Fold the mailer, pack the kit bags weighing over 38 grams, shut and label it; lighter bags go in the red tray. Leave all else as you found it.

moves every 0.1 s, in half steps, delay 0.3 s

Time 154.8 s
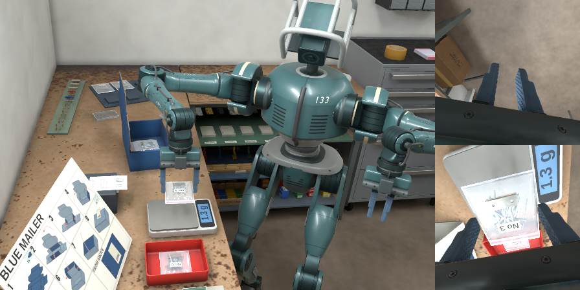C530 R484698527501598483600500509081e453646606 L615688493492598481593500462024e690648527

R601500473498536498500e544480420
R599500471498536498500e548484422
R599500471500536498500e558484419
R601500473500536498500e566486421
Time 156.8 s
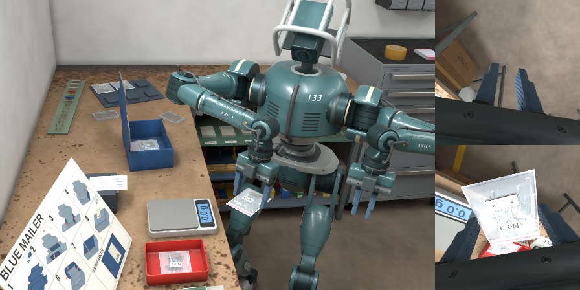C530 R530696519489599487578500438081e480636571 L603688496491598482590500456024e681648525

B485467444
B484465440
B484463439
B484463438
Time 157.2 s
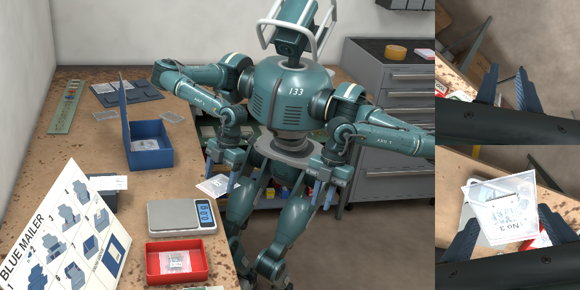C530 R511696535487599488570500428081e466636595 L580688503489598483584500445024e659648522

B483464438
B484465440
B485466443
B486468446
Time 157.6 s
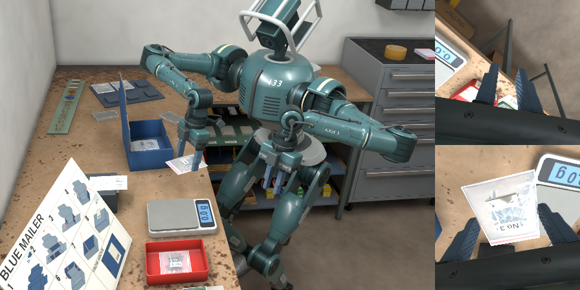C530 R483696566486599491554500416081e453636630 L544688521485598486571500429024e630648523

B487471451
B489474457
B491478463
B492482470
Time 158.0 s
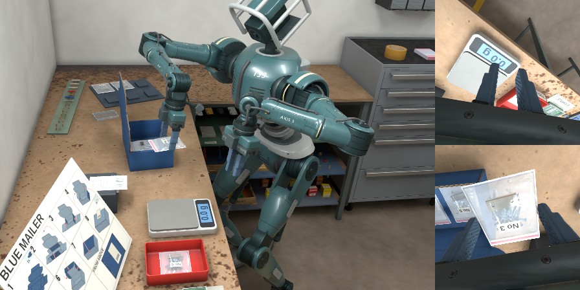C530 R468696593484599493540500408081e447636665 L521688539483598488559500419024e602648529

B494487478
B497492486
B499497494
hold
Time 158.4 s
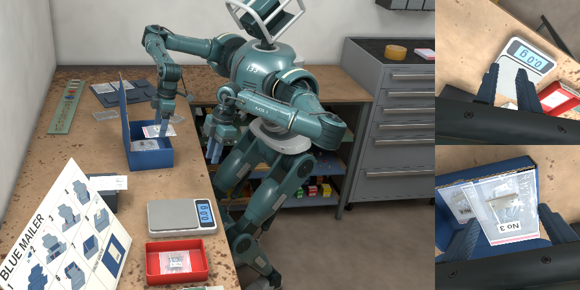C530 R458696616484599495529500404081e446636688 L504688556482598490549500413024e585648536

hold
hold
hold
R466530492
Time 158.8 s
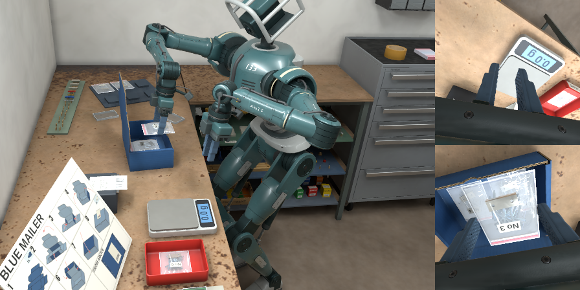C530 R457696619483599496527500404081e447636693 L502688558482598490547500412024e581648537

R435564485
R445592488
R476600495
R496592498498498502500e498544490
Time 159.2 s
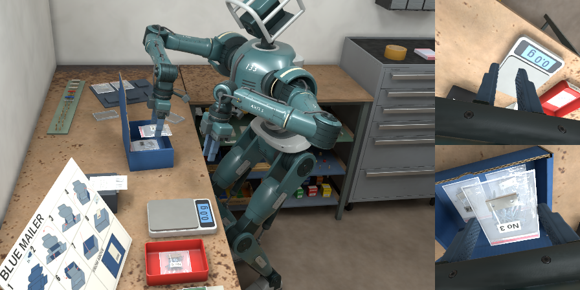C530 R452700618484599496527500404081e446637693 L502688558482598490547500412024e582648537

R500576498e500532492
R502544500
hold
hold
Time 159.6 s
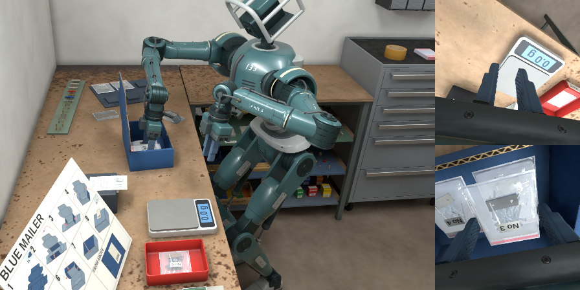C530 R447718617483598496527500404081e445649691 L502688558482598490547500412024e582648537

hold
R500502500500500498510
R500502500500500498507
R500502500500500500500
hold
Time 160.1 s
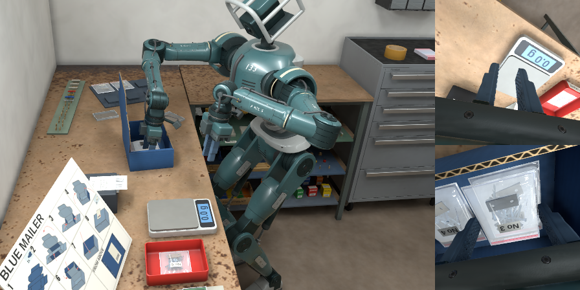C530 R447723617483598495528500404081e445651691 L502688558482598490547500412024e581648537

R500486500
R500464500
R500436500
R502410500
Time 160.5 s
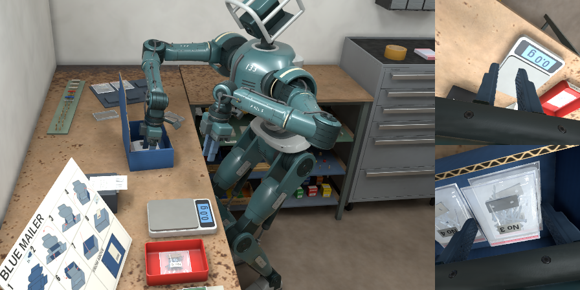C530 R447724617483598495528500404088e445651691 L502688558482598490547500412024e581648537

R510400508500502500500e504446510
R525408519e505444518
R520434543500508502500
R495466572502518502500
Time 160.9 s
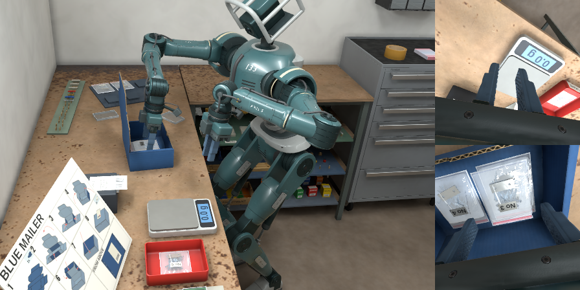C530 R448708617483598495528500404088e445645692 L502688558482598490547500412024e581648537

R472488595502524502500
R461496604502526502500
R459498606502528504500e496496596
R459500606502528504500e503498598
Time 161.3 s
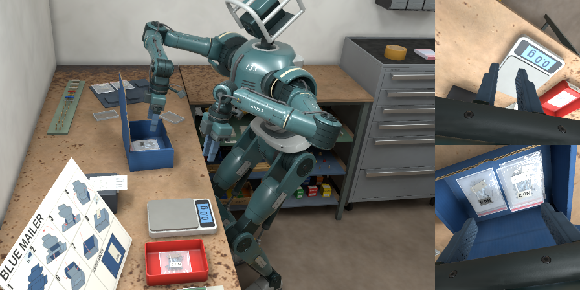C530 R449696628482598497519501402088e445636700 L502688558482598490547500412024e582648537

R457500604502526504500e508502596
R455498604502528504500e514506593
R453498602502528504500e520508589
R453498602502528504500
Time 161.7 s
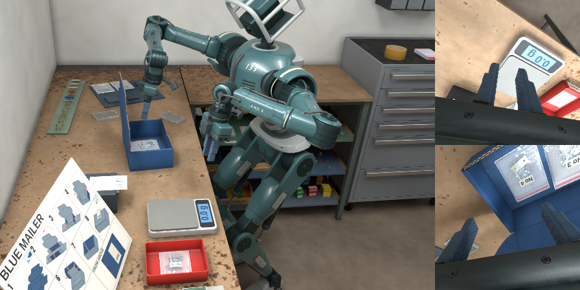C530 R441696651479598502499502400088e444636722 L502688558482598490547500412024e582648537

R451496602504526504500
R449496602504526504500
R447496601502528504500
R444496599502528504500e533514561
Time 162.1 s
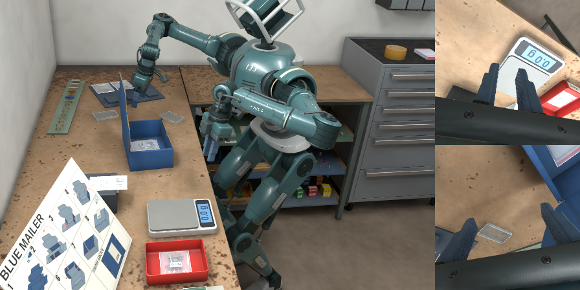C530 R431695674477597507478502402088e448638742 L502688558482598490547500412024e582648537

R442496599502528504500e532512553
R442496597502528504500e530514545
R442498597502526504500e528516539
R440500595502526504500
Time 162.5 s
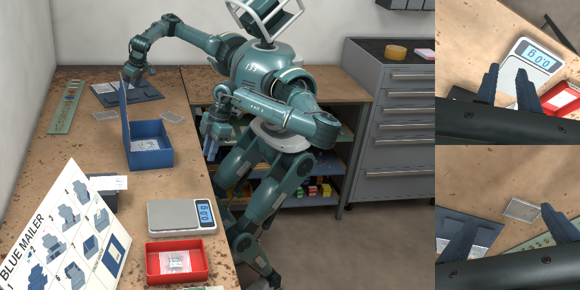C530 R419695695477596513459503409088e455642757 L502688558482598490547500412024e582648537

R440500595502528504500
R440500595502528504500
R438500595502526504500
R436502593502526504500
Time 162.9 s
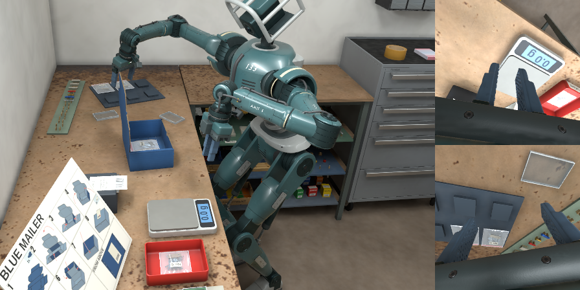C530 R407694716478596519441502419088e461645766 L502688558482598490547500412024e582648537

R436502593504528506500
R438502591504528506500e494496492
R438502591502526504500e487488485
R436500591502526504500
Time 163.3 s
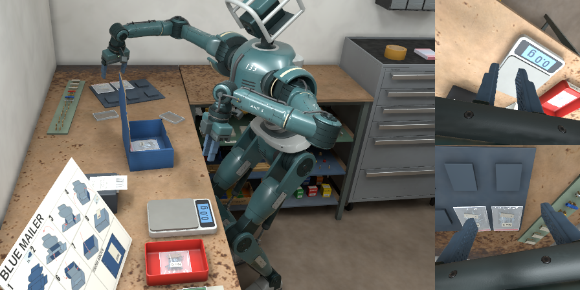C530 R393695737481595524426502433088e463648769 L502688558482598490547500412024e582648537

R451500570502520504500
R475500533
R494500506500502502500
hold
